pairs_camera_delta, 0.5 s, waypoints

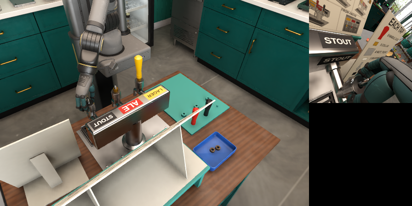R -233 7 753, 0 70 72, -38 66 -65, 28, tips 11 18 104, 20 59 105, 6 58 105. Base. Camera 747, 2 -71 -71

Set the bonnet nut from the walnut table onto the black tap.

position x=+1 y=-1 z=-2 rotation rx=-1.6 ry=+46.9 rz=+48.4 grip=-14 thumb thumb_x=+3 thumb_y=+17 thumb_z=-4 index index_x=-1 index_y=-7 index_z=-1 middle middle_x=-1 middle_y=-8 middle_z=-2 | base forward=+0 left=+0 turn_left=+0.0
